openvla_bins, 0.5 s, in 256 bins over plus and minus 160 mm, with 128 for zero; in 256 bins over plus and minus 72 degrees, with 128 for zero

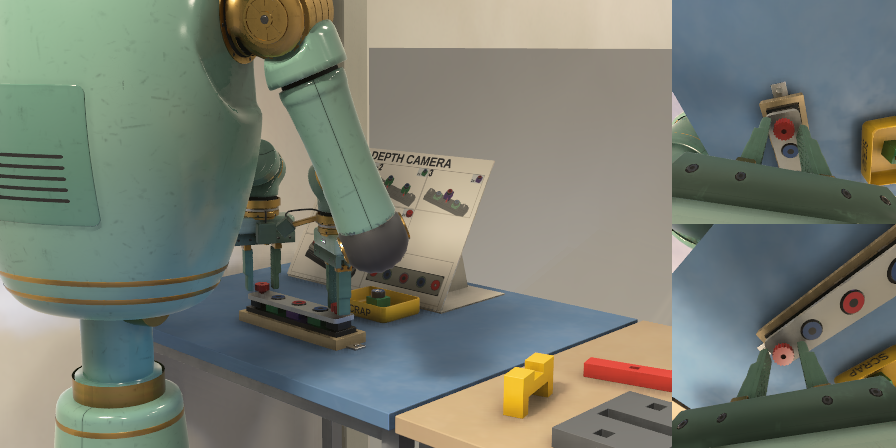R 5 131 1633, 2 98 19, -33 -17 93, 35. L -130 103 1771, 1 98 18, 95 -6 30, 35. Base. Camera 496, -1 -98 -18

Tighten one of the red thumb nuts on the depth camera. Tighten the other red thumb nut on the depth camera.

128 128 128 128 138 130 1 128 129 128 128 138 130 0 128 128 128
